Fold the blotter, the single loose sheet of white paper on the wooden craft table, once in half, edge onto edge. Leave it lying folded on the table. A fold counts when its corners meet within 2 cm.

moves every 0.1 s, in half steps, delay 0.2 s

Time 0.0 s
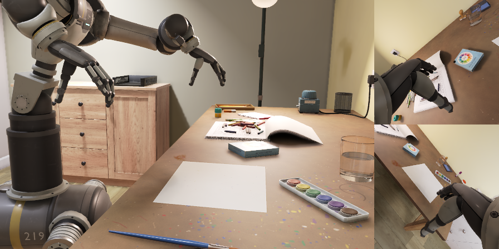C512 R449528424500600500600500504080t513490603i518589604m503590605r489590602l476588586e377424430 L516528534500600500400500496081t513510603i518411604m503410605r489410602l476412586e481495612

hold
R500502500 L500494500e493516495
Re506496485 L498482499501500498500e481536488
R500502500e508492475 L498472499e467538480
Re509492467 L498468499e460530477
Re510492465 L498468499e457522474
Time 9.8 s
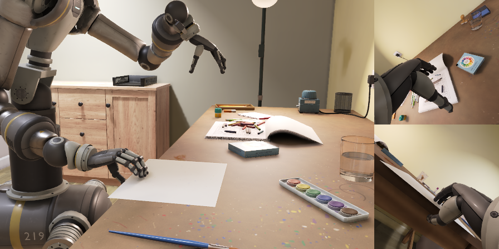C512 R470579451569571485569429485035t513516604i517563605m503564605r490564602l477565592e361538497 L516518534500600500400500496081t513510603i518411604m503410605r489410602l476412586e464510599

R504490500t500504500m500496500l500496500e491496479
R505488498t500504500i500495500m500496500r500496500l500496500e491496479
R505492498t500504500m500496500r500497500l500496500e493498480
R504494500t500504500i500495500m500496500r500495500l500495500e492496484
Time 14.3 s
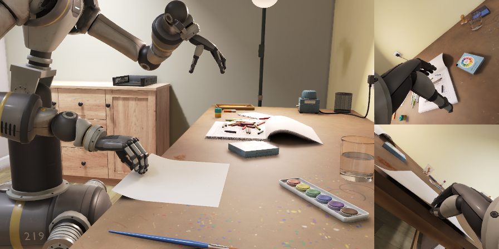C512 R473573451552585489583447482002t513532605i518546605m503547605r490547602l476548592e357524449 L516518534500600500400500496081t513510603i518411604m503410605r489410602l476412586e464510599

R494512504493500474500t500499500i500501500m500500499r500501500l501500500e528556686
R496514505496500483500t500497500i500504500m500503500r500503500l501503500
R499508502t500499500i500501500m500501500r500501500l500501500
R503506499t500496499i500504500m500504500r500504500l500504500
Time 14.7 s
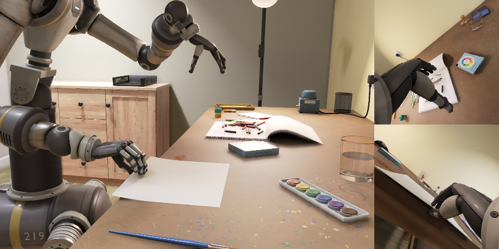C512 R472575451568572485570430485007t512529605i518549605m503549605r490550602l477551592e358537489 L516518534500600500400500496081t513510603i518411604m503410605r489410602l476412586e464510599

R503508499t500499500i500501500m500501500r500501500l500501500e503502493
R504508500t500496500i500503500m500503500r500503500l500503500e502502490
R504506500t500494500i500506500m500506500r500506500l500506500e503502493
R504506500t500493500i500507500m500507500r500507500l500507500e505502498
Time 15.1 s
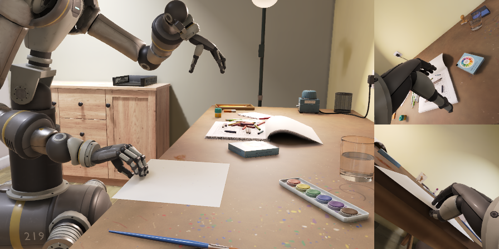C512 R473576451569571485569429485012t512527604i518552605m503552605r490552602l477554592e359537489 L516518534500600500400500496081t513510603i518411604m503410605r489410602l476412586e464510599

R500508500e504502500
R498508499e501500498
R497506501e497498497
R493504501
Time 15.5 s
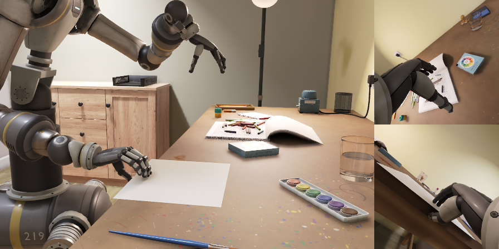C512 R473578451569571485569429485025t512521605i518559605m503559605r490559602l477560592e360538488 L516518534500600500400500496081t513510603i518411604m503410605r489410602l476412586e464510599

R490502503
R490502503
R491500501i500498500m500498500e490494494
R496496500e490494487
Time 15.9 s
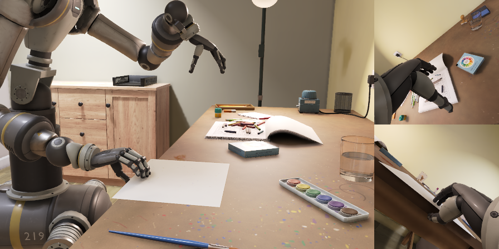C512 R472578451569571485569429485028t512520605i518561606m503561605r490559602l477561592e359537488 L516518534500600500400500496081t513510603i518411604m503410605r489410602l476412586e464510599

R500492500t500502500i500497500m500497500r500498500l500499500
R503490499t501503499m500499499r500496500l500497500
R504488500t501510498i500495499m500498499r500494500l500494500
R504490500t500503500i500496500m500497500r500498500l500498500
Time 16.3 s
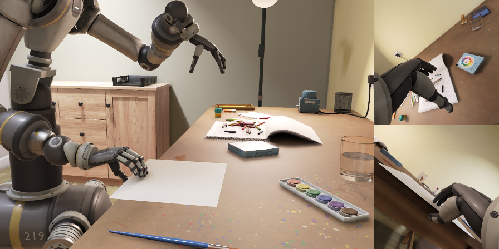C512 R471577451569571485569429485026t512520605i518559606m503559606r490559602l477561592e357536487 L516518534500600500400500496081t513510603i518411604m503410605r489410602l476412586e464510599

R504492500t500506499i500496499m500498500r500497500l500496500
R503492499t502516495i500490497m500495499r500496500l500496500
R500490500t500499500i500498500m500498500r500498500l500498500
R500490500t500496501i500502501m500500501r500499500l500499500
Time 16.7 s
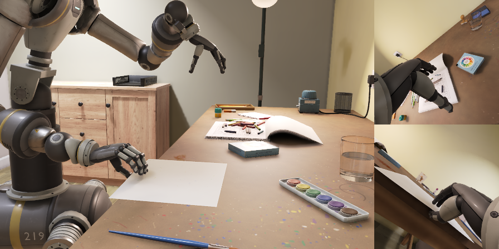C512 R472575451569571485569429485016t513526604i518554605m503556605r490555602l477556592e356536485 L516518534500600500400500496081t513510603i518411604m503410605r489410602l476412586e464510599

R503492499t500505498i500497499m500497499r500497500l500497500
R503496499t502520492i499490496m500494498
R502498501t502520492i499489496
Rt499490504i500506502m500502501r500502500l500502500
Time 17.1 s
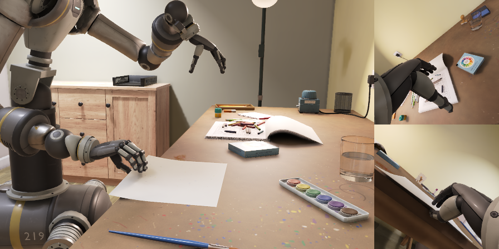C512 R472573451569571485569429485009t513530603i518551605m503554605r490551602l476553592e356535483 L516518534500600500400500496081t513510603i518411604m503410605r489410602l476412586e464510599

Rt500497502i500500501m500501501r500499500l500499500
Rt501504499i500496499m500498500r500497500l500497500
Rt500493502i501502501m500500501r500498500l500498500
Rt499491502m500502501r500504500l501504500
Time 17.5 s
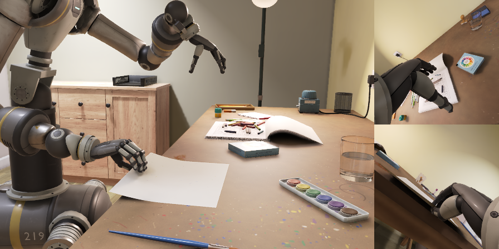C512 R472573451569571485569429485004t513534603i517550605m503551604r490550602l476552592e356535483 L516518534500600500400500496081t513510603i518411604m503410605r489410602l476412586e464510599

Rt499490502
Rt499496501
Rt500499500r500501500
hold
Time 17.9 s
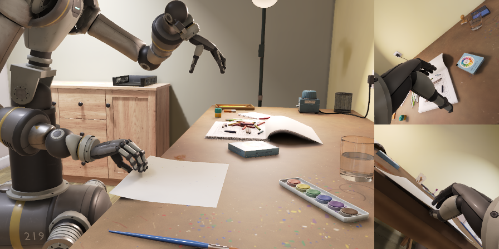C512 R472573451569571485569429485011t513528604i518551605m503552605r490551602l477553592e356535483 L516518534500600500400500496081t513510603i518411604m503410605r489410602l476412586e464510599

Rt500502500i500499500m500499500r500499500l500498500
Rt500505500i500495500m500496500r500495500l500495500
Rm500495500r500495500
Rt500503499i500498499m500499499r500494500l500495499
Rt500499500i500499500m500499500l500496500
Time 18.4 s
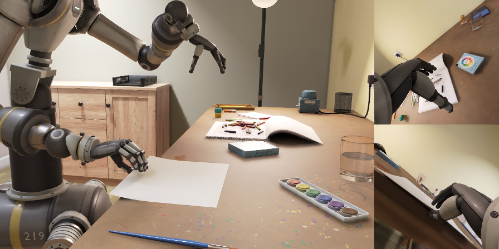C512 R472573451569571485569429485010t513528604i518550606m503551605r489551602l477552592e356535483 L516518534500600500400500496081t513510603i518411604m503410605r489410602l476412586e464510599

Rt500500499i500499500r500499500l500499500
Rt500505499i499496499m500498500r500497500l500497500
Rr500497500l500497500
hold
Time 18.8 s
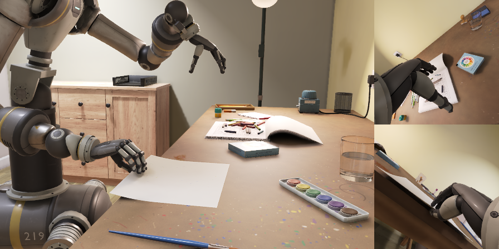C512 R472573451569571485569429485003t513532604i518546605m503548605r489545603l477547592e356535483 L516518534500600500400500496081t513510603i518411604m503410605r489410602l476412586e464510599

Rl500498500
Rt501502499r500499500
Rm500499499
hold
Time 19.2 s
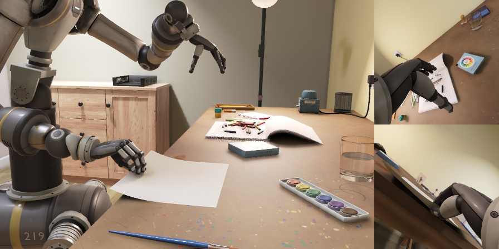C512 R472573451569571485569429485000t513534603i517545605m503546604r489542603l477543592e356535483 L516518534500600500400500496081t513510603i518411604m503410605r489410602l476412586e464510599

Rm500499500
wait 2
R510478496501500507500
R522454494503500514500
R532434491504500521500
R538424492506500528500e533438313
R543428494508500533500e566430320
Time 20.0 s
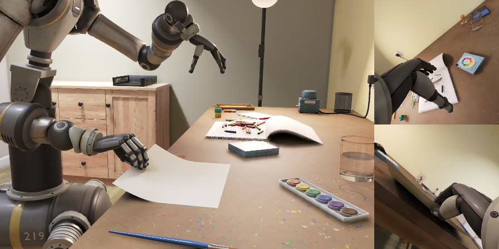C512 R475568450566574486573433484000t513534603i517545605m503546605r489542603l477543592e354533472 L516518534500600500400500496081t513510603i518411604m503410605r489410602l476412586e464510599

R543440494507498535500e587426343
R542448491507498535500e603424369
R545456490507500537500
R547462491507500537500
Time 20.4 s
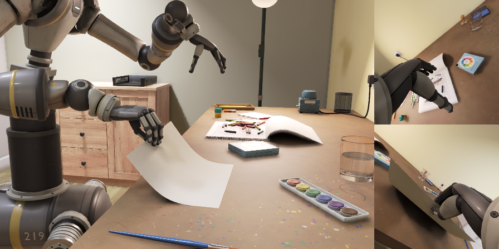C512 R483554449547588490586452482000t513534603i517545605m503546605r489542603l477543592e367518435 L516518534500600499400500496081t513510603i518411604m503410605r489410602l476412586e464510599

R545466490507500535500
R542474491509500536500
R542480491507500535500
R541484490507500535500
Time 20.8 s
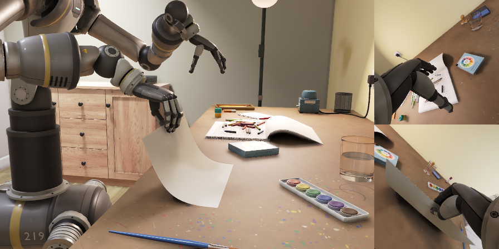C512 R492546447522597495595478480000t513534603i517545605m503546605r489542603l477543592e390503416 L516518534500600500400500496081t513510603i518411604m503410605r489410602l476412586e464510599

R537490489507502535500
R536496491507500535500
R535500493509500536500
R535504495509500536500
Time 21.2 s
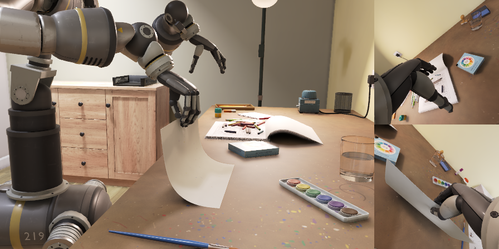C512 R499543445495600501598505479000t513534603i517545605m503546605r489542603l477543592e408495412 L516518534500600500400500496081t513510603i518411604m503410605r489410602l476412586e464510599

R532508496507500535500
R529512497508500533500
R527514496508500533500
R526520495507500535500
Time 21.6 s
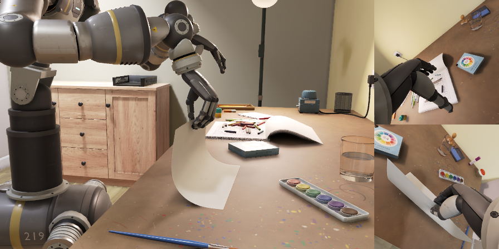C512 R505544444468595507592532480000t513534603i517545605m503546605r489542603l477543592e423502418 L516518534500600500400500496081t513510603i518411604m503410605r489410602l476412586e464510599

R526524495505500535500
R524530495505500535500
R524536495507500535500
R521550496508500533500
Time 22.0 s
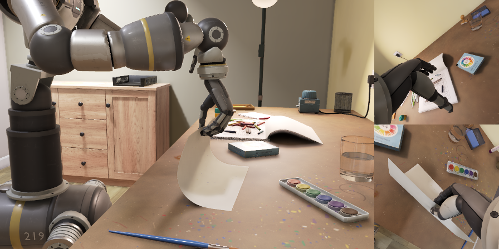C512 R510547443445582512581557482000t513534603i517545605m503546605r489542603l477543592e438505427 L516518534500600500400500496081t513510603i518411604m503410605r489410602l476412586e464510599

R519562495505500530500
R512562496504500523500
R508550497501500513500
R503530497
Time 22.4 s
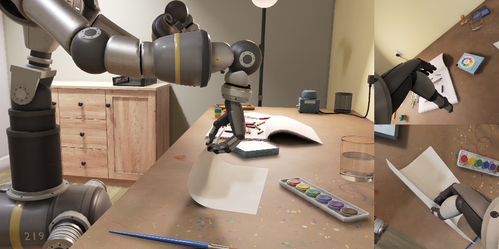C512 R514557442426565516564576486000t513534603i517545605m503546605r489542603l477543592e454505440 L516518534500600500400500496081t513510603i518411604m503410605r489410602l476412586e464510599

R501510498500500500500
hold
hold
hold
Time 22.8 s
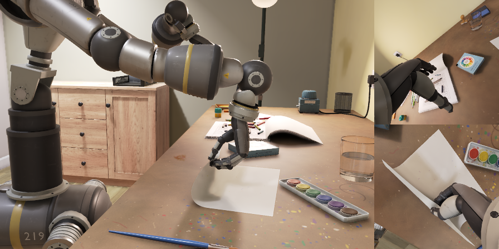C512 R515564442422560517559580488000t513534603i517545605m503546605r489542603l477543592e460504447 L516518534500600500400500496081t513510603i518411604m503410605r489410602l476412586e464510599

R483490504
R463474507
R442460509499500502500
R434454514501500507500e438504445
R433456516504500517500e458488455
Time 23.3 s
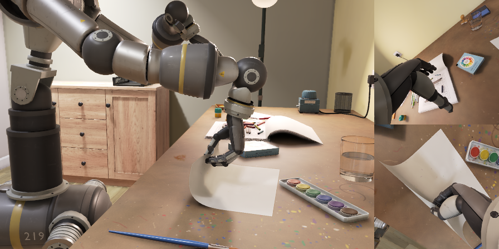C512 R510560443422561517559580487000t513534603i517545605m503546605r489542603l477543592e451507439 L516518534500600500400500496081t513510603i518411604m503410605r489410602l476412586e464510599

R438462514507500526500e480476468
R448472511508500533500e499476482
R459480510508500538500e514472493
R474490507508500538500e532464502
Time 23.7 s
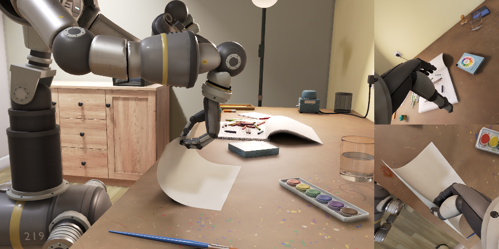C512 R496551446414549518547587490000t513534603i517545605m503546605r489542603l477543592e445503431 L516518534500600500400500496081t513510603i518411604m503410605r489410602l476412586e464510599

R486498503508500538500e545458512
R497506501507500535500e555462529
R508512497507500531500t500502500e563472547
R517520494503500519500e556490559
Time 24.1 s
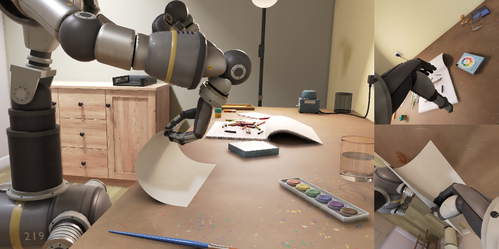C512 R490548447405525520524597495000t513534603i517545605m503546605r489542603l477543592e450497432 L516518534500600500400500496081t513510603i518411604m503410605r489410602l476412586e464510599

R522526494e546506562
R526530495499500493500r500499500e531510547
R528532494496500483500i500497499e515504521
R527532492493500474500t500502499e495498491
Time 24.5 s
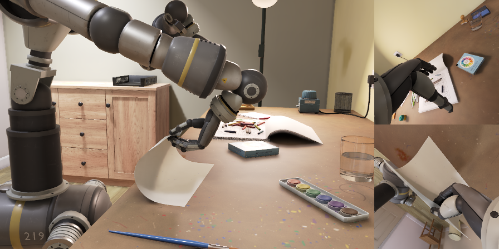C512 R493552446403510521510600498000t513535603i517546605m503546605r489542603l477543592e462494443 L516518534500600500400500496081t513510603i518411604m503410605r489410602l476412586e464509599

R527528492492500467500e480494468
R525522493492500462500e470490456
R521520496492500462500
R519514497493500465500
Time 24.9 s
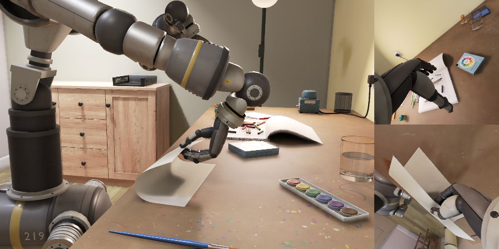C512 R500559445406528520527596494000t513534603i517545605m503546605r489541603l477543592e463494444 L516518534500600500400500496081t513510603i518411604m503410605r489410602l476412586e464510599

R514512497494500467500
R510508497495500474500
R507504499497502481500
R504502500498502488500
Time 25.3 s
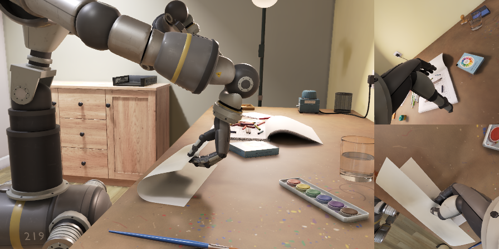C512 R504563444417553517551585489000t513534603i517545605m503546605r489541603l477543592e455492434 L516518534500600500400500496081t513510603i518411604m503410605r489410602l476412586e464510599

hold
hold
hold
R494508500499502493500
